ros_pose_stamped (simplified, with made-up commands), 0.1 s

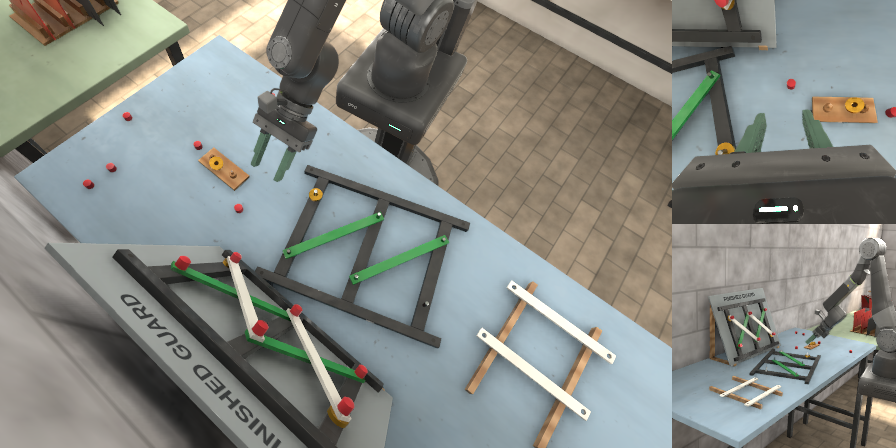R 502 -92 923, 65 -7 -76, -5 -100 5, 48. Camera 794 208 1564, -37 -17 -91, -52 85 5
pose: {position: {x: 0.5021, y: -0.0922, z: 0.9235}, orientation: {x: 0.937, y: -0.016, z: 0.348, w: 0.031}}
gripper: {position: 0.0477}

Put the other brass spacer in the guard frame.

pose: {position: {x: 0.5082, y: -0.1176, z: 0.9238}, orientation: {x: 0.933, y: 0.059, z: 0.354, w: 0.017}}
